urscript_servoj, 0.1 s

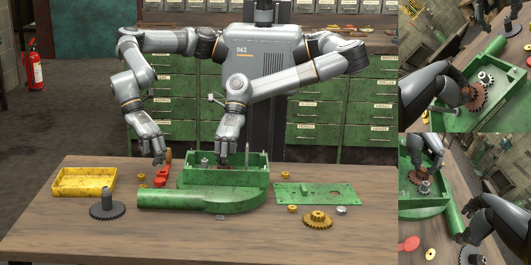R joints 77 74 -77 88 114 -49 -27, 662 -258 145, 0 0 -100, 64 77 0, 50, tips 17 13 124, 27 80 124, 6 80 125, -13 40 67. L joints 92 40 -94 108 53 -67 95, 577 -60 118, 0 0 -100, -99 10 0, 12, tips 16 -32 123, 25 -60 125, 6 -60 124, -13 -42 58. Torso joints 580. Base. Camera 1935 142 763, -91 -18 -38, -20 98 0
servoj([1.3462, 1.2849, -1.3404, 1.5418, 1.9819, -0.8540, -0.4669]) # right
rq_move(123) # right
set_thumb([0.017, 0.013, 0.124]) # right
set_index([0.027, 0.080, 0.124]) # right
set_middle([0.006, 0.080, 0.125]) # right
set_ring([-0.013, 0.040, 0.067]) # right
servoj([1.6113, 0.6946, -1.6437, 1.8873, 0.9177, -1.1674, 1.6521]) # left
rq_move(224) # left
set_thumb([0.016, -0.032, 0.123]) # left
set_index([0.025, -0.060, 0.125]) # left
set_middle([0.006, -0.060, 0.124]) # left
set_ring([-0.013, -0.042, 0.058]) # left
set_torso([0.580])
set_base([0.000, 0.000, 0.0000])

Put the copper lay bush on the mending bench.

servoj([1.3799, 1.2986, -1.3800, 1.6157, 1.9519, -0.8180, -0.3922]) # right
set_index([0.026, 0.080, 0.124]) # right
servoj([1.6642, 0.7214, -1.6340, 1.9068, 0.9787, -1.1730, 1.6338]) # left
rq_move(255) # left
set_thumb([0.020, -0.058, 0.113]) # left
set_index([0.024, -0.044, 0.118]) # left
set_middle([0.006, -0.047, 0.118]) # left
set_ring([-0.013, -0.042, 0.056]) # left
set_base([0.000, 0.000, 0.0003])
